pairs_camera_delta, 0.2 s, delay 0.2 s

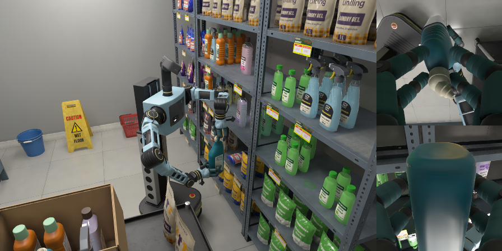R 175 255 1647, 82 -30 49, -57 -36 74, 50, tips 19 -32 131, 19 34 131, -19 33 131, -19 -32 131. L 187 74 1557, 4 88 47, 22 45 -87, 21, tips 18 19 131, 19 -19 131, -19 -19 131, -19 20 131. Camera 1772, -4 -89 -46

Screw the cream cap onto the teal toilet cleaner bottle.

R: position x=+0 y=-2 z=-1 rotation rx=+0.1 ry=-0.1 rz=+0.1 grip=-15 thumb thumb_x=+0 thumb_y=+26 thumb_z=-8 index index_x=+1 index_y=-40 index_z=-16 middle middle_x=+1 middle_y=-40 middle_z=-16 ring ring_x=+1 ring_y=+38 ring_z=-15 | L: position x=-1 y=+1 z=+1 rotation rx=+0.0 ry=+0.2 rz=-0.1 grip=+18 thumb thumb_x=+0 thumb_y=+9 thumb_z=+0 index index_x=+0 index_y=-9 index_z=+0 middle middle_x=+0 middle_y=+2 middle_z=-3 ring ring_x=+0 ring_y=-4 ring_z=-3
